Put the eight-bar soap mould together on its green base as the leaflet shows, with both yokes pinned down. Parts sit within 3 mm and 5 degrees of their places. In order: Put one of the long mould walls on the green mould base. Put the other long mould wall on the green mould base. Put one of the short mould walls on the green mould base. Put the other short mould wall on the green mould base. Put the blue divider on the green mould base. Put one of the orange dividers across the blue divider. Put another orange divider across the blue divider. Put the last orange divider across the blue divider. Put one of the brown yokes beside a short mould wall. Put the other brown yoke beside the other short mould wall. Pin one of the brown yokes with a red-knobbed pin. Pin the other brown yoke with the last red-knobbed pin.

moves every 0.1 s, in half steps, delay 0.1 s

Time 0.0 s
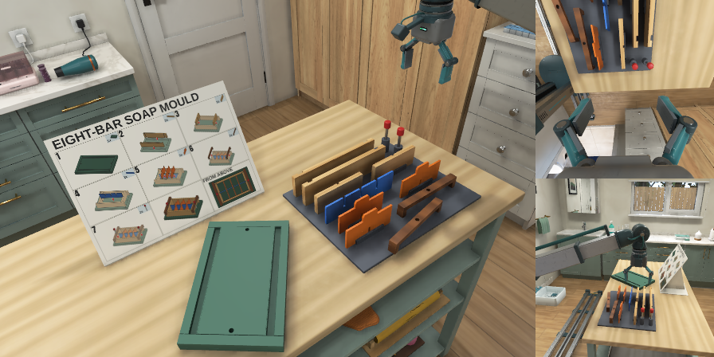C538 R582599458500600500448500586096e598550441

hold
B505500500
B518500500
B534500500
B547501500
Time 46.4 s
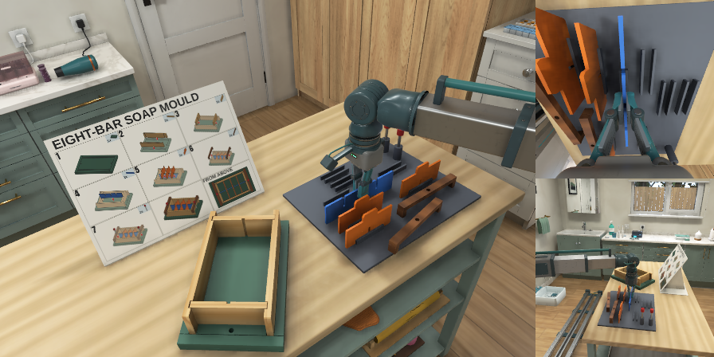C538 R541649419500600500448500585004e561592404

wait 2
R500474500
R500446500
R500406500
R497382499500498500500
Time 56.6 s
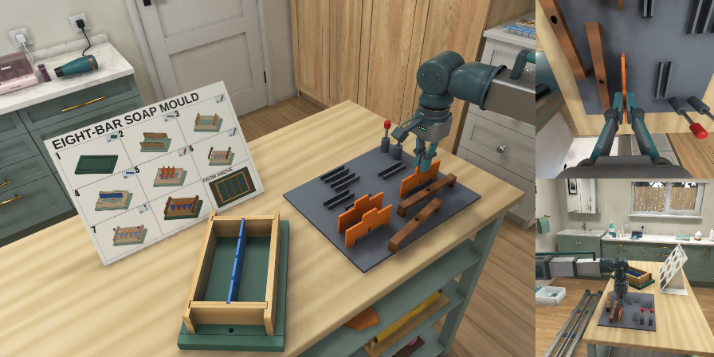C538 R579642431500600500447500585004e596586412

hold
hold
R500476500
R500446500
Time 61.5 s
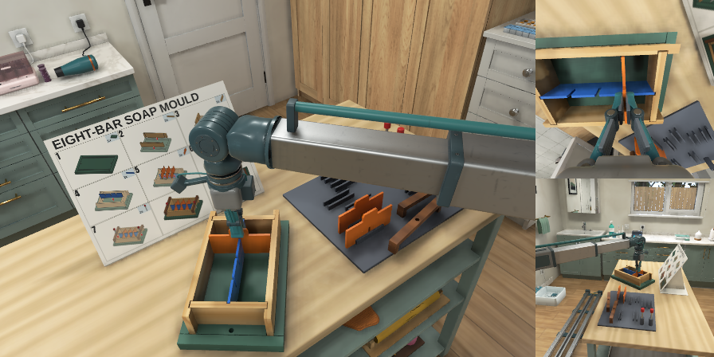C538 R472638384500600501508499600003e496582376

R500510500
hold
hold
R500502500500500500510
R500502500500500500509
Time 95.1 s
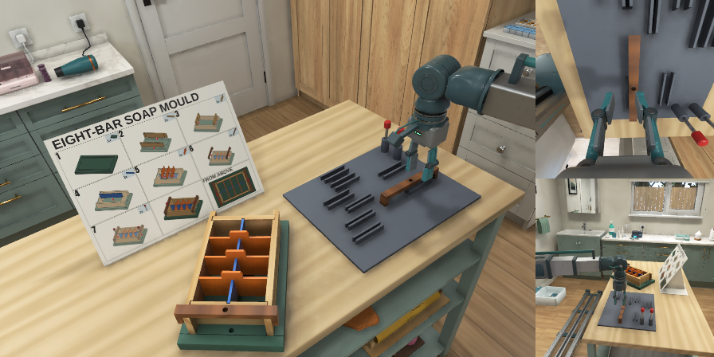C538 R574642427500600500448500585033e591587410

hold
hold
hold
R500516500500502500500
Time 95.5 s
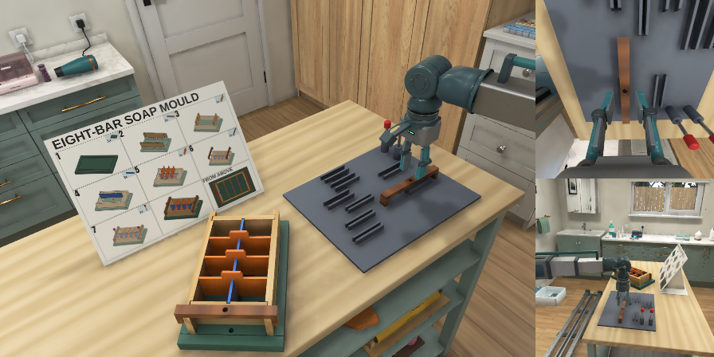C538 R573643429500600500448500585033e590587411

R498530501
R498540501
R498540501
R500532500
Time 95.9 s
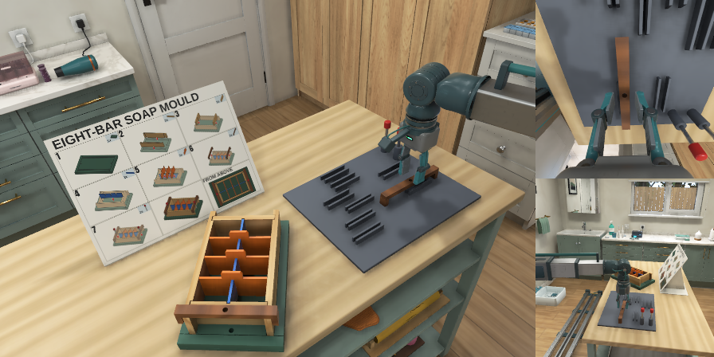C538 R573649429500600500449500586033e590592411

R500524500
hold
hold
hold
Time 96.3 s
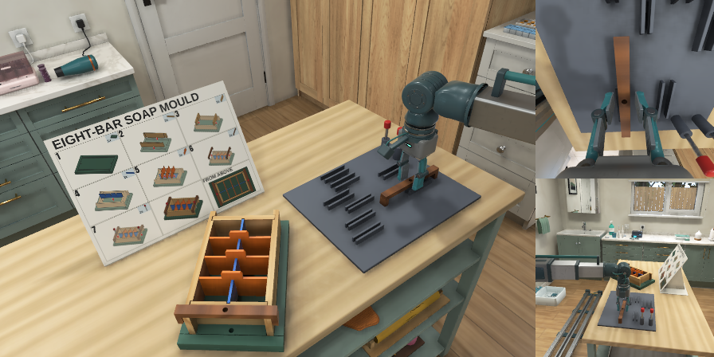C538 R573652429500600500449500586033e590594411

R500500500501500502467
hold
hold
hold
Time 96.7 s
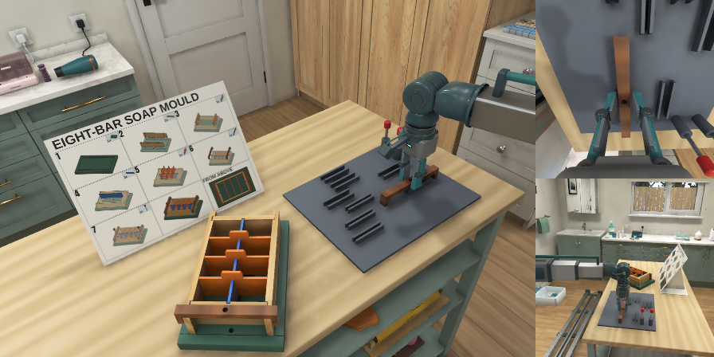C538 R573652429500600500449500586017e591594411

hold
hold
hold
hold
R500476500
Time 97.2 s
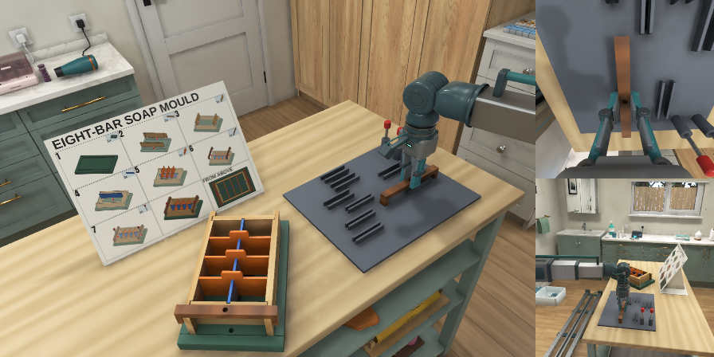C538 R573652429500600500449500586017e591594411

R500448500
R500410500
R500386500
R490374498499502498500
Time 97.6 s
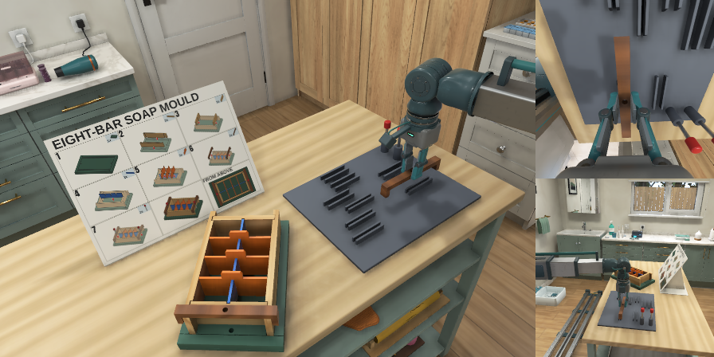C538 R573640429499600500449499586017e591584411

R474378493499504498500
R438404484499510498500
R405436476500518500500
R379466468500522500500
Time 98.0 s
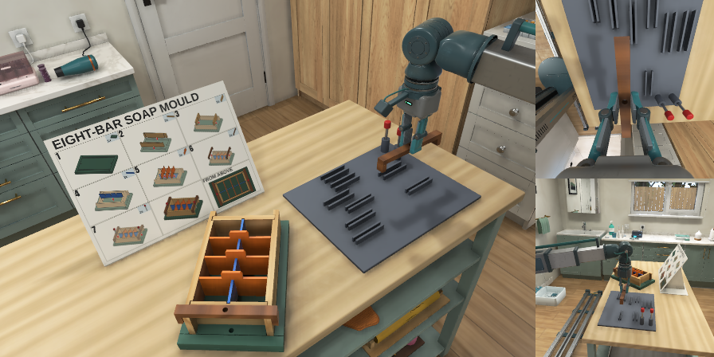C538 R565622427500600500453500588017e583569410

R369484465500524500500
R366492464500524500500
R364496465498524501500
R364498465499524503500
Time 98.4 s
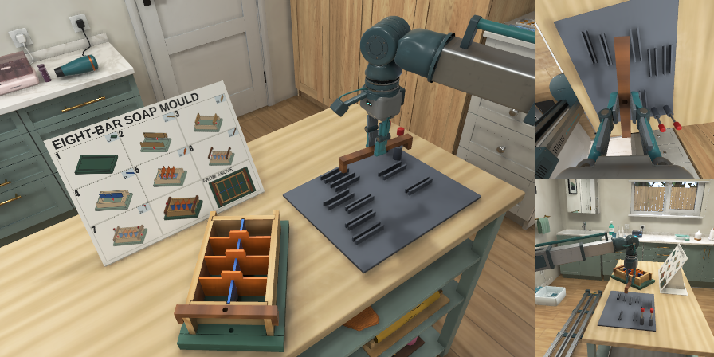C538 R543620421501600500465500594017e562567406

R364500465499524503500
R366500464501524502500
R366500464500524500500
R365500462500524500500
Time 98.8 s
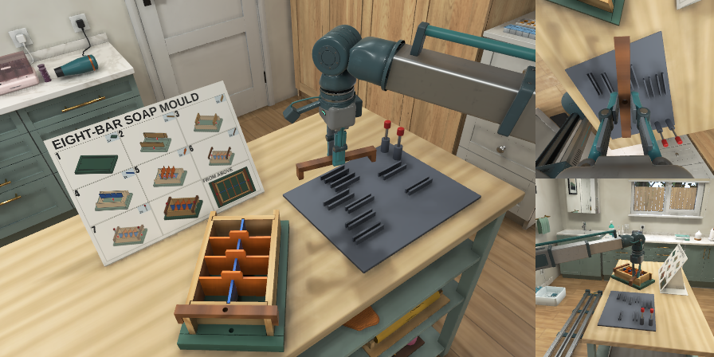C538 R521620415500600500479500598017e541567402

R364500465500524500500
R364502465501524502500
R364504465499524503500
R366510464499524503500
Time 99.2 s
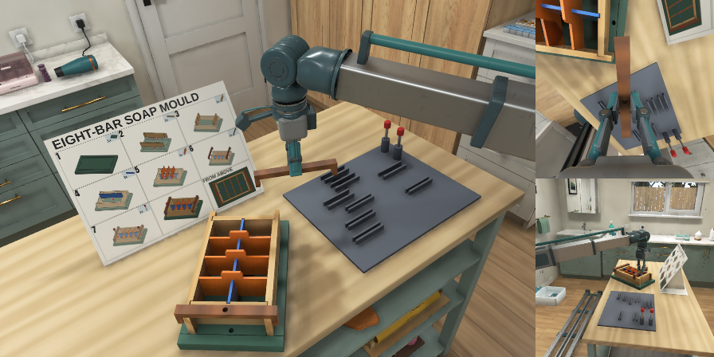C538 R498620409500600500493500600017e520567398

R369516465498522501500
R384528468500520500500
R403540475500518500500
R437546482
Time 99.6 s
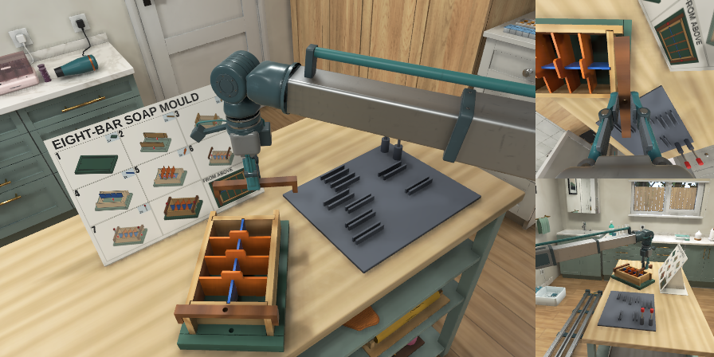C538 R478625404500600500505500600017e500570394

R467546492
R489534496
hold
hold
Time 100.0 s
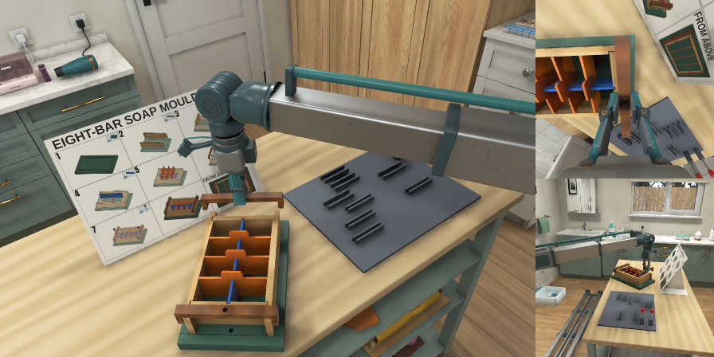C538 R474631403500600500508500600017e497576393

hold
hold
R500510500
R502520499
R502528499
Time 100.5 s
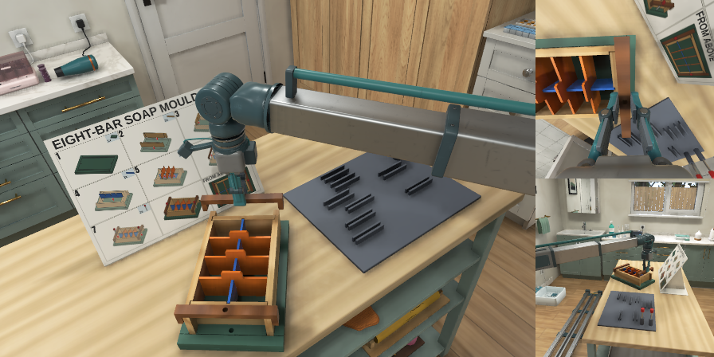C538 R474631403500600500507500600017e497577393

R502528499
R500528500
R500528500
R500526500
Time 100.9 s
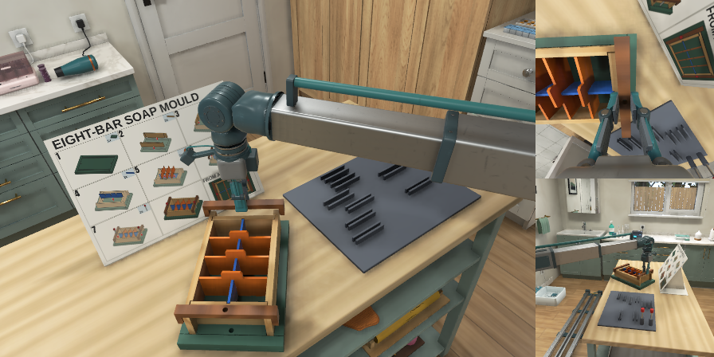C538 R474636403500600500507500600017e497581393

R500520500
hold
hold
R500502500
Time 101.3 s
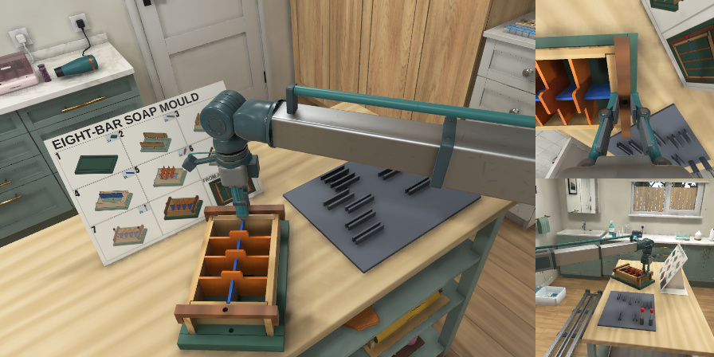C538 R474639403500600500507500600017e497583393

hold
hold
R500502500500500500512
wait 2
R500500500
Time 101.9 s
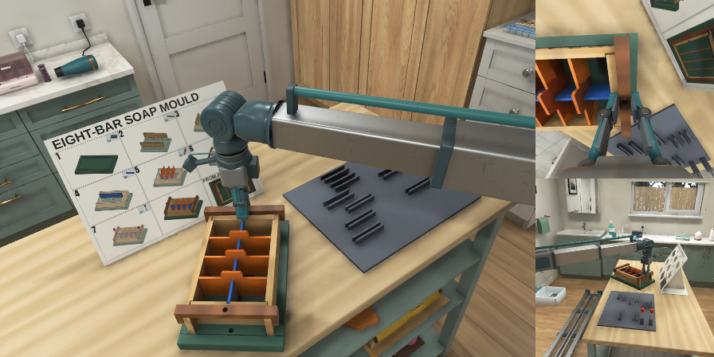C538 R474640403500600500507500600029e497584393

hold
hold
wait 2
R500476500
R504448503
